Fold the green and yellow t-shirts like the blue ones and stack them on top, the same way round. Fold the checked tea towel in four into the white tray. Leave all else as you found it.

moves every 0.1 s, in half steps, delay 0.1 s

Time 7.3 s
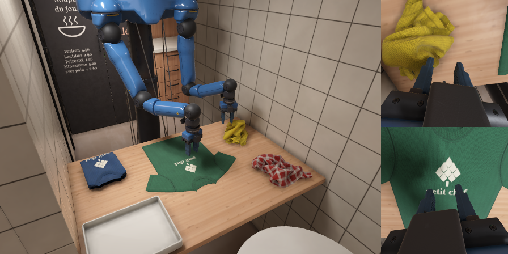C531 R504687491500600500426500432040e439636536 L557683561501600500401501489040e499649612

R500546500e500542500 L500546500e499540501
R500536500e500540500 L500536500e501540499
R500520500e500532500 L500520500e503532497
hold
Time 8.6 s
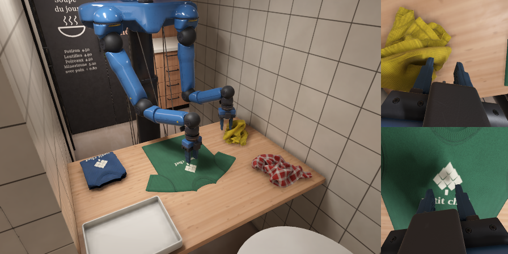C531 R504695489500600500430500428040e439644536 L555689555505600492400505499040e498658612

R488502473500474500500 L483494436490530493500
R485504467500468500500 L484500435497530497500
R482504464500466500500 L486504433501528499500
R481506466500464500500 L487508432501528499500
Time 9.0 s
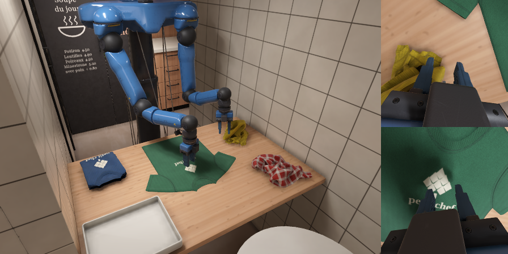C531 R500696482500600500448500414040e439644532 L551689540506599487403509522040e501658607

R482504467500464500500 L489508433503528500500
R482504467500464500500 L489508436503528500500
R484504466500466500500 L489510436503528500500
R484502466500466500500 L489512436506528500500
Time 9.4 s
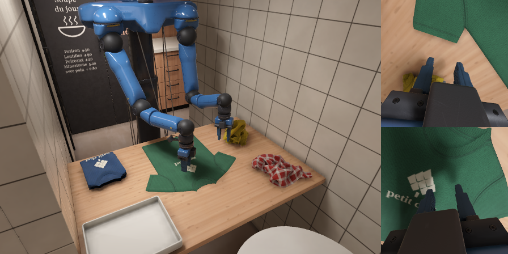C531 R496697475500600500474500404040e438642529 L548691526504599489410508542040e506656597

R484504466500464500500 L490510435506528500500
R484504466499464499500 L490512435503528500500
R481504466499464499500 L491512436503528500500
R482504467500464500500 L490512438506528500500
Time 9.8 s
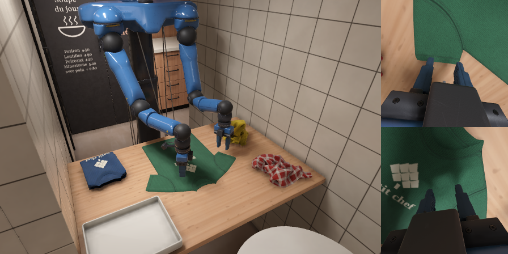C531 R493698467500600500501500400040e437641525 L546694511502600492421506561040e510652585

R482504467500464500500 L490512435506530500500
R484504466499464501500 L491514433506530500500
R482504464499466501500 L491514433504528499500
R482504467500466500500 L491514436504528499500
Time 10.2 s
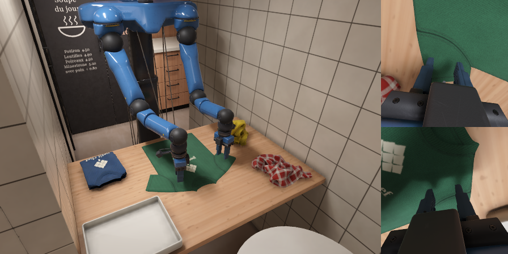C531 R489699459500600500528500404040e437638520 L544697496501600497437503578040e513645572

R484502471500470500500 L493512443504524501500
R486500474500476500500 L492510452504520501500
R490502481500482500500 L495506466503516500500
R495502489499490499500 L498504480500510500500
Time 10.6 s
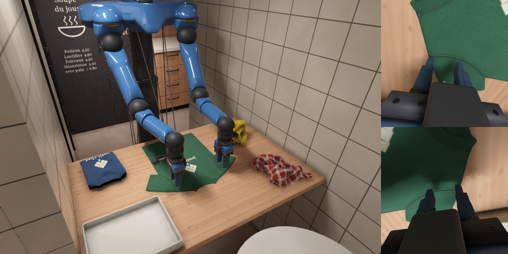C531 R486700454500600501546501411040e437636516 L543700486500600501450499587040e515637560

R499498496499496499500 L499502490
hold
hold
hold
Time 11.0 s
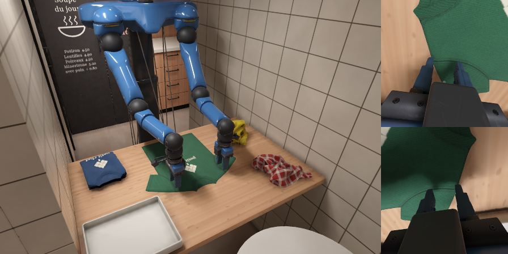C531 R485700453500600500548500412040e437636516 L543700484500600500452500588040e515636559

R500504500 L500502500
R500506500 L500506500
R500508500 L500508500
R499512501 L500512500
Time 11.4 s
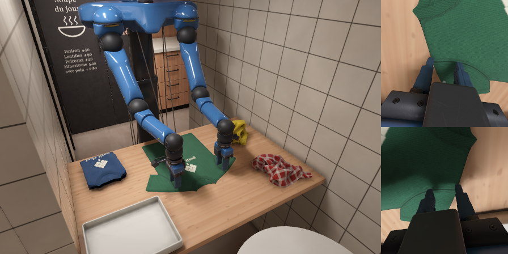C531 R486701453500600500548500412040e437636516 L543701484500600500452500588040e515636559

R499516501 L500514500
R500516500 L499516501
R500516500 L499516501
R500514500 L500514500
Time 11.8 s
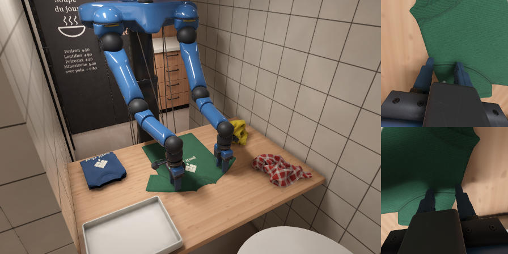C531 R485705453500600500548500412040e437635516 L542705484500600500452500588040e516635559

R499510501 L500510500
R500506500 L500506500
hold
hold
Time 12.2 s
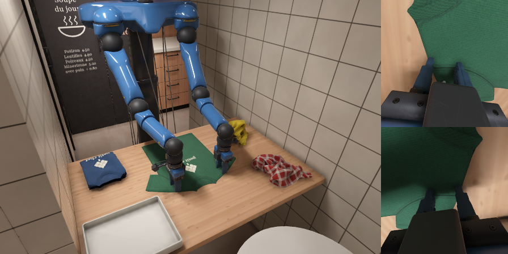C531 R485706453500600500548500412040e437635516 L543706484500600500452500588040e516635558

hold
R499502501 L500502503
R500504503 L500504503
R500504503 L499504501
R499506501 L499506501
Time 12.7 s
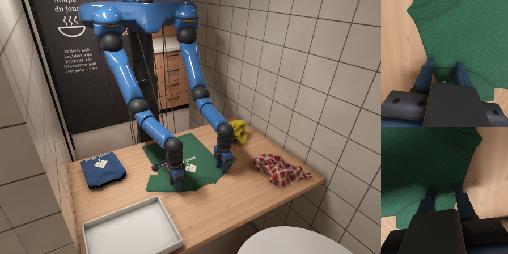C531 R485707453500600500548500412040e437635516 L542707484500600500452500588040e516635558

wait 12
R499506501500500500497 L499506501500500500497
hold
hold
hold
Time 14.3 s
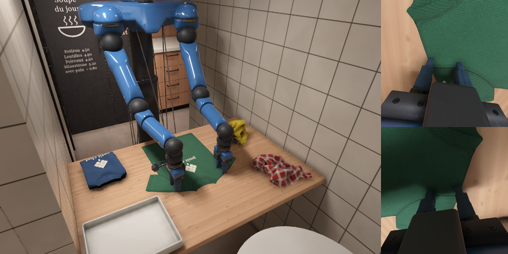C531 R485707453501600500548500412040e437635516 L542707484500600500452500588040e516635558

R499506501501500501497
R500506500500500500497
hold
R500506500500500500497 L500506500500500500497
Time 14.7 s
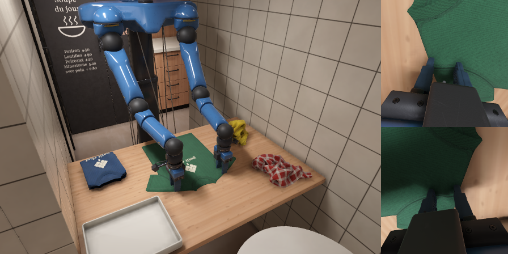C531 R485707453500600500548500412034e437635516 L542707485500600500452500588037e516635558

hold
R501506499500500500497 L501506499500500500497
hold
R500506500500500500497 L501506499500500500497
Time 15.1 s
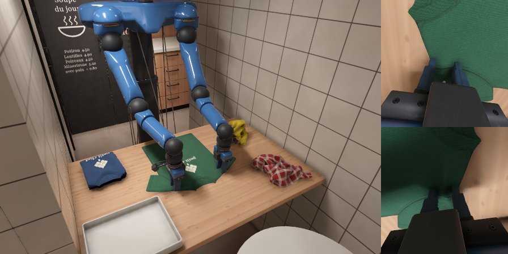C531 R485707453500600500548500412029e437635515 L542707485500600500452500588032e516635558

hold
R501506499500500500497 L500506500500500500497
hold
R500506500500500500497 L500506500500500500497
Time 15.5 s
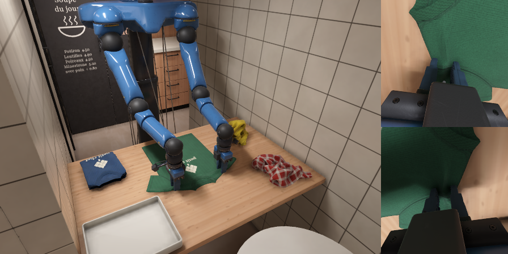C531 R485707453500600500548500412024e437635515 L542707485499600500452500588027e516635558

hold
R500506500500500500497 L501506499500500500497
hold
R499506499500500500497 L500506500499500499497
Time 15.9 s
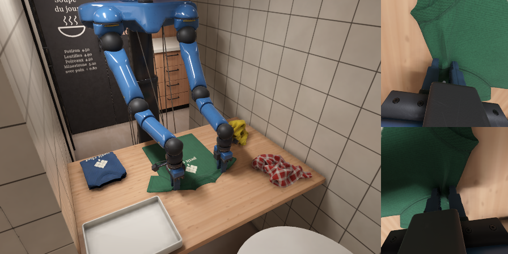C531 R485707453500600500548500412019e437635515 L542707485499600500452499588023e516635558

hold
R500506500499500501497 L500506500501500499497
hold
R501506499500500500497 L501506499500500500497
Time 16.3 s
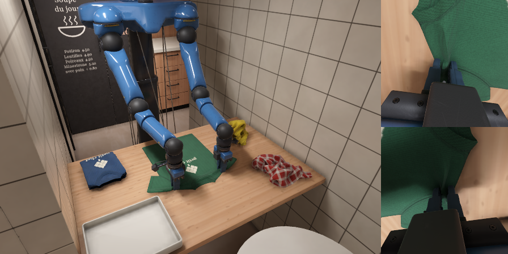C531 R485707453500600500548500412015e437635516 L542707485500600500452500588018e515635558

hold
R499506499500500500497 L501506501500500500497
hold
R500506500500500500497 L500506500500500500497
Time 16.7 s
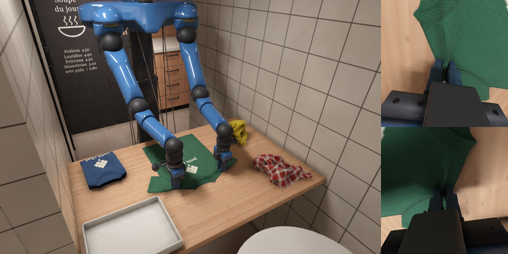C531 R485707453500600500548500412011e437635516 L542707485500600500452500588013e515635558

hold
L500506500500500500497
hold
R500506500500498500497 L501506501500500500497
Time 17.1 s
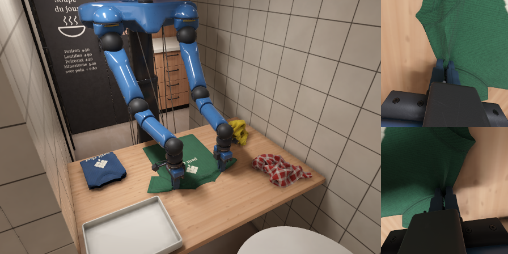C531 R485707453500600500548500412008e437635516 L542707484500600500452500588008e515635559

hold
hold
hold
hold
R499500501500502500490 L501500501501500499490
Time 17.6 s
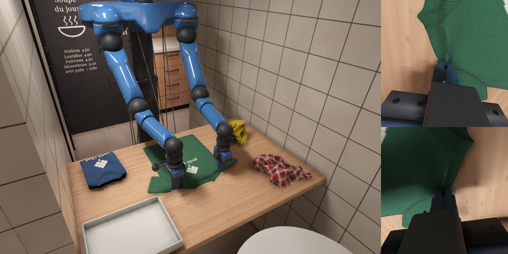C531 R485707453500600500548499412004e437635516 L542707485500600499452501588005e515635559

R497492503 L500492503
R497480503 L499478504499500499500
R497466503497500500500 L499464504
R496452507496500499500 L496454507496500499500
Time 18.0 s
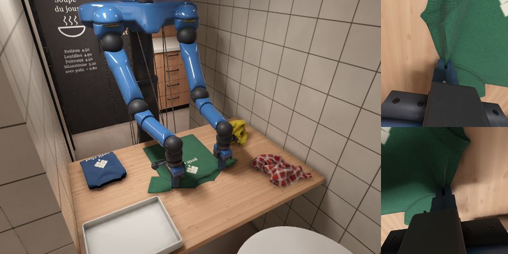C531 R485702454501600499548499412004e436637518 L542702485501600499452501588004e514638561

R496446507496498499500 L496448507496500499500
R497444506494500497500 L497444506496500499500
R497442506494500497500 L499440504496500496500
R497442503494500497500 L499440504496500496500
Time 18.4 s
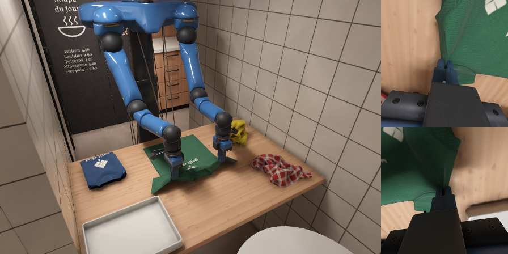C531 R484690455503600495548494412004e434640521 L541690486503600495452506587004e513640564

R499440501494500497500 L499442501494500497500
R500440500493500496500 L500440500493500496500
R501436496490500496500 L501436499492500494500
R503430494489500494500 L504430496489500494500
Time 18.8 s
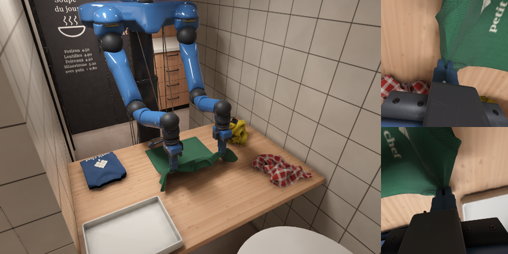C531 R484676455506599489548487413004e433641522 L541676486506599489452512587004e512641565

R504424493487500493500 L506424492485500493500
R504422490483500491500 L506420489483500491500
R506420489482500490500 L506418489482500490500
R507418487482500490500 L507418487482500490500
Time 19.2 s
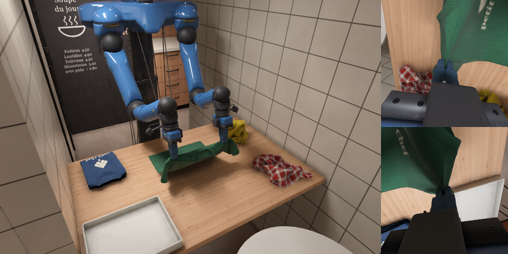C531 R485659453513597477546474415004e434640521 L543659484512597477454526585004e512640564

R507416485479500490500 L507418487480500488500
R507418485479500490500 L509420486480500488500
R509422486482500490500 L507422485482500490500
R510428485482500490500 L509426483482500490500
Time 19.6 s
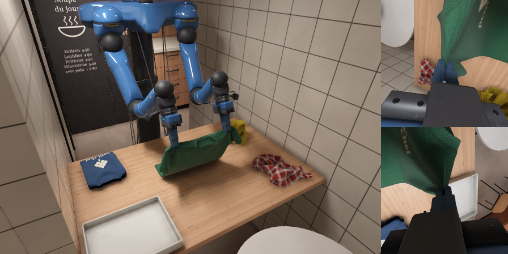C531 R487641450520591463544458420004e436638520 L544641481520591463456542580004e513638561

R509434483483500491500 L509434483482500490500
R509436483483500491500 L509436483483500491500
R510438482483500491500 L510438482485500490500
R513438476483500491500 L513438479485500490500
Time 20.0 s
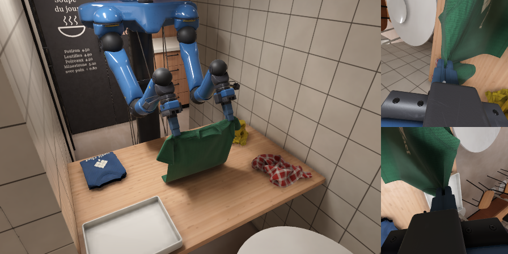C531 R489627446526584452540445427004e439635517 L546627477526584452460555574004e514635558

R513436473482500490500 L515436475483500491500
R515438472482500490500 L515438472482500490500
R515442472483500491500 L515440472482500490500
R515444475483500491500 L516444473483500491500
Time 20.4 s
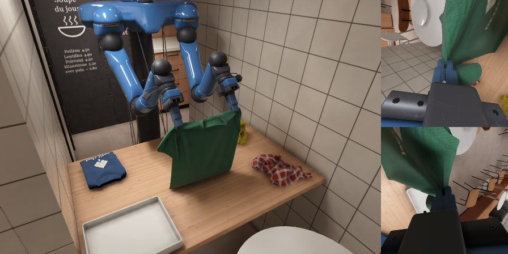C531 R493613440532575442536433435004e441631513 L550613471532575442464567566004e515631554

R515448475483500491500 L515450475485500493500
R513456476486500491500 L512456478487500493500
R510464482489500494500 L510464482489500494500
R506474486493500496500 L509474486490500496500
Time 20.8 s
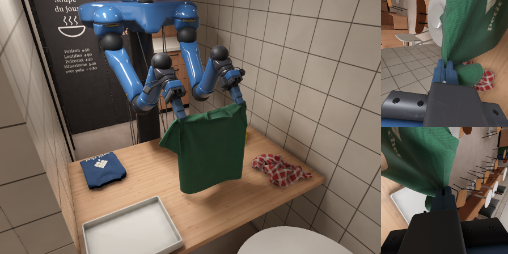C531 R496603435536566434532425442004e443628511 L552603466536567435468574559004e516627551

R504482490494500497500 L506482492494500497500
L503492497497500497500
L500498500
hold
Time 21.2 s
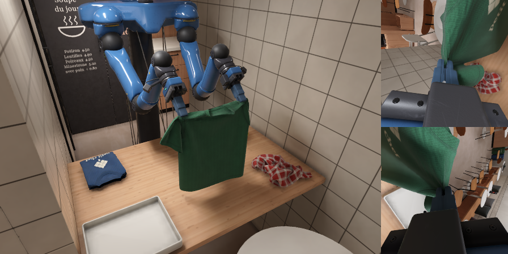C531 R496601433537564433531423444004e444627510 L553601465537564433469576557004e516627550

hold
hold
hold
hold
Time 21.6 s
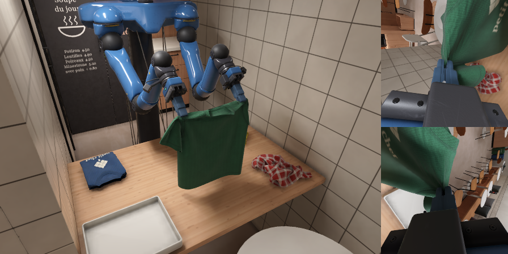C531 R496601433537564433531423444004e444627510 L553601465537564433469576557004e516627550

hold
hold
hold
hold
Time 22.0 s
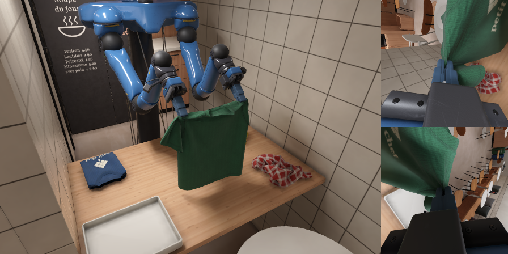C531 R496601433537564433531424444004e444627510 L553601465537564433469576557004e516627550

hold
hold
hold
hold
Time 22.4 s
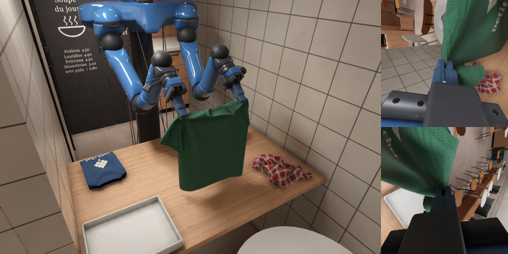C531 R496601433537564433531424444004e444627510 L553601465537564433469576557004e516627550

hold
R499508504 L499508504501500501500
R496520507504500501500 L496522507
R494536511506500503500 L494536511504500501500
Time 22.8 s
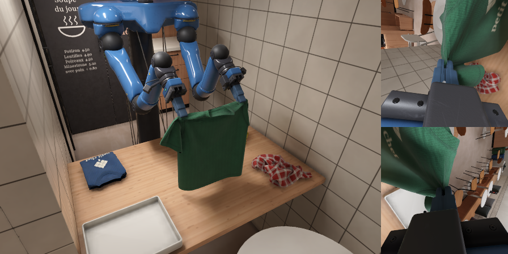C531 R496604434537565434532424443004e443628511 L553604465536565434469576557004e516628551

R493548513507500504500 L494546514508500503500
R491554517507500504500 L491554517510500504500
R488554520507500504500 L488556520508500506500
R487554524507500504500 L487554524507500504500
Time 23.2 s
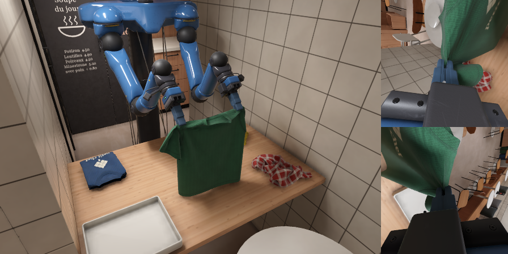C531 R494615437534570437534429439004e440633516 L551615469534571438466571562004e514633556

R485552528510500504500 L485552528507500504500
R481552535510500504500 L481552535507500504500
R477552542507500504500 L477552542508500503500
R474554548507502504500 L474554548510500504500
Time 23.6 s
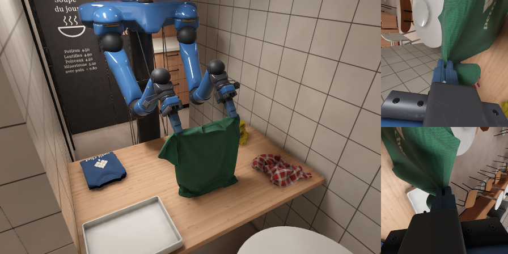C531 R490627445532575442536434434004e435640522 L547627476532575442464566566004e511640564

R471556550508502506500 L472556552508500506500
R468556556508500506500 L471556556508500506500
R466558560510500504500 L468558559510500504500
R466558560510500504500 L466558560510500504500
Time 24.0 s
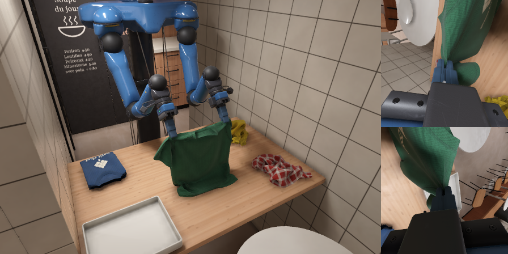C531 R483640457529580447538439430004e428648532 L540640488529580447462560570004e507648575

R465558562508500506500 L465558562510500504500
R466558563508500506500 L463558563510500504500
R465556562510500504500 L466556563508498506500
R466556560511500506500 L468556562508498506500
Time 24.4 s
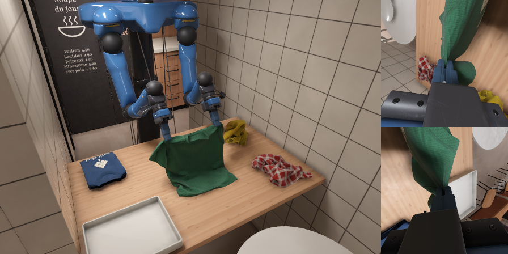C531 R476653471526584452540445426004e418654544 L533653502526584453459554574004e502654590

R468556559511500506500 L468556559510500504500
R468556559511500506500 L469556557511500506500
R468556559508500506500 L468556559511500506500
R466558560508500506500 L466556560511500506500
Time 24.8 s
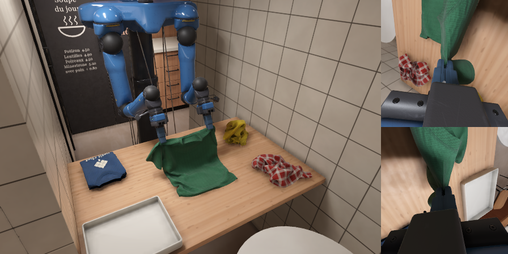C531 R469665484522588459542453423004e408657556 L526665515523588459457547578004e497657604

R465558562511500506500 L465558562511500506500
R465558564513500507500 L465558564511500506500
R465556564511500506500 L465558564511500506500
R465556564511500506500 L466558563511500506500
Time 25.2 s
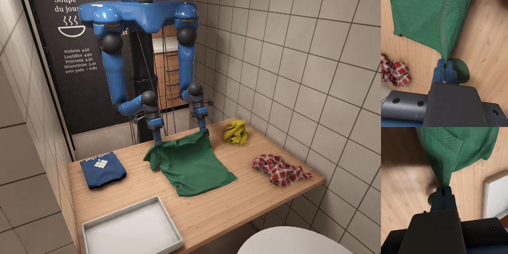C531 R461678498518592466544461419004e397658567 L518678529519592467456538581004e494658620

R465556562511500506500 L466554560510500507500
R468552559511500506500 L468550559510502507500
R469548555513500507500 L469548555511500506500
R474542548511500506500 L472544549511500506500
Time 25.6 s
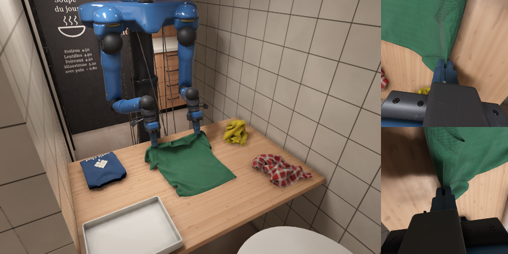C531 R454690511514596474546470416004e386656575 L511690542514595474454530584004e493656634

R475538543511500506500 L476538545511500506500
R477534539513500507500 L478534541513500507500
R478532538513500507500 L478532538513500507500
R479530536513500507500 L479530536513500507500
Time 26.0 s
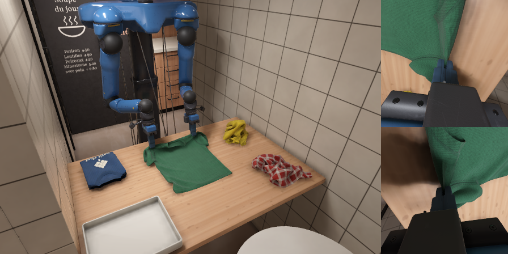C531 R449698520509598482547480414004e381655579 L506698551510598483453520586004e493655640

R481528535513500507500 L482528536513500507500
R482524531513500507500 L484524532513500507500
R487520527511500506500 L485522525511500506500
R490516518508500503500 L490516518508500503500
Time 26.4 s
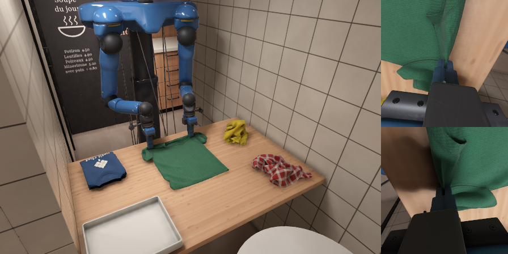C531 R445703527505600491548490413004e379654580 L502704558505600491452510587004e493654643

R493510513506500503500 L493510513506500503500
R496504507
L500502503
hold
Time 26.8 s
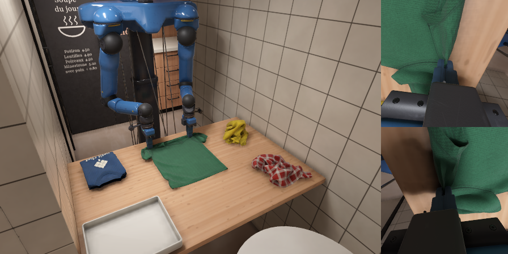C531 R444705529503600494548493412004e378654580 L501705560503600494452507587004e493654643

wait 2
R497500503500500500536 L499500504501500501536
R496500507 L497500508
R496500510 L496498510
R496496507 L496496507
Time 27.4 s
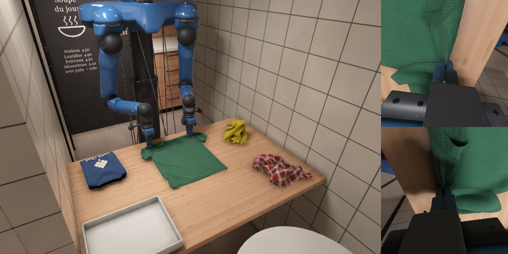C531 R443705530504600494548493412004e377653581 L500705562503600494452506587018e493653644

R494488503500502500500 L501488504499498499500
R494480497499504499500 L507478504497496497500
R490468493496506496500 L513468507494492497500
R485456490493510496500 L518458507492490497500
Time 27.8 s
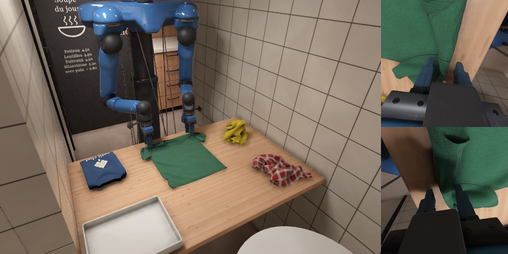C531 R442700530505600492545491411040e376653583 L502700563505600492449509586040e492653646

R482450490492512494500 L522450509492488497500
R483448488492512494500 L522446512490488496500
R482450487492512494500 L522450512490488496500
R483456488493512493500 L521456510492488497500
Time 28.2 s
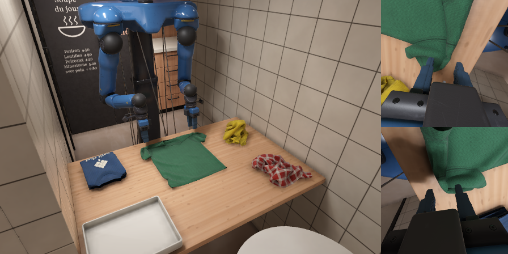C531 R438689527508599485536483408040e374651586 L507689565508599485442517580040e489651650

R489466491496510496500 L515466507493492498500
R493478496496506499500 L510478504496494499500
R497490497 L506490500
hold
